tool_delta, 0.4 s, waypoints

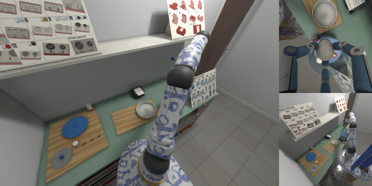R 250 369 551, -30 95 0, 47 15 87, 36, tips 0 -27 146, 22 13 146, -23 13 146. Base. Camera 1622, 0 69 72, 100 0 0

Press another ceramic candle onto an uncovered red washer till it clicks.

R453542584499500502485t500514494i485491493m516488491 B500500500
